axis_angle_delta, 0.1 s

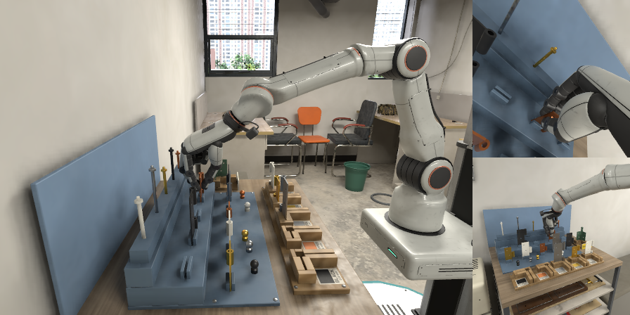R 752 47 56, 9 -18 -98, 100 1 9, 0, tips 22 56 176, 34 74 178, 9 75 177, -14 57 87, -30 57 78. Base. Camera 675 801 359, -3 -96 -29, -100 4 0

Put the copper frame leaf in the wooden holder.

position: 0.0 0.1 2.3; gripper: 0.1; thumb: 0.3 2.1 -0.8; index: -0.3 -1.2 -0.5; middle: -0.1 -0.9 -0.5; ring: 0.0 0.1 -0.4; little: 0.0 0.1 -0.3
base: 0.0 0.0 0.0
